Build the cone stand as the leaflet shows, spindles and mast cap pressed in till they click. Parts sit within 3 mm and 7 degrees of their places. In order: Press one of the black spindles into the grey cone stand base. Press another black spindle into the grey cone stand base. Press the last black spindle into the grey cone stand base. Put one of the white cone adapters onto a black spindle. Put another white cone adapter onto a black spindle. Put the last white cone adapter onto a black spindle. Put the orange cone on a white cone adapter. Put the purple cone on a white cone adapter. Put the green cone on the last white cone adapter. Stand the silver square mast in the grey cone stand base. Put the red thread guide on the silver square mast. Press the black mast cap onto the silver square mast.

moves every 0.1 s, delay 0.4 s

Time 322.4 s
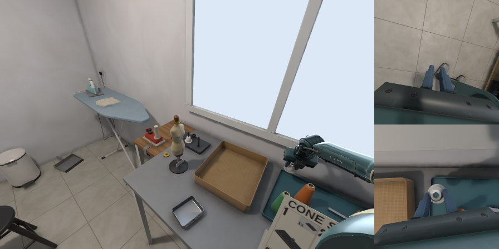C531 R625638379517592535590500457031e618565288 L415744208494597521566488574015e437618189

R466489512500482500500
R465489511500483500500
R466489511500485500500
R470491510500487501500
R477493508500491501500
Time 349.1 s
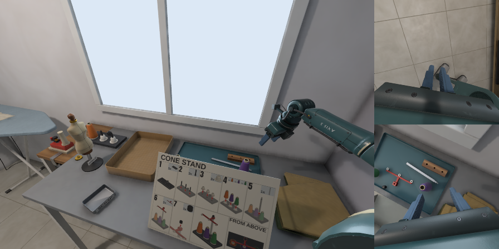C531 R592606386487593533593500537064e615561294 L415744208494597522566488574015e436618189

hold
R495506500
R489513500
R481522500500499500500
R475529500499498500500
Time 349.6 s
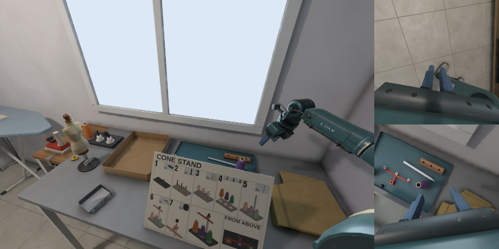C531 R592606386487594533593500537064e616561294 L415744208494597521566488574015e437618189

R471534500
R470535500499499500500
R472531499500499500500
R477526500500499500500
R484519500
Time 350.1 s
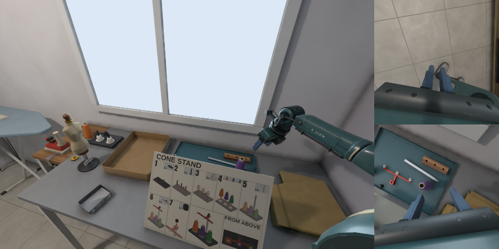C531 R585614386486594532592500539064e613564296 L415744208494597521566488574015e436618189

R489513500
R495507499
hold
hold
hold
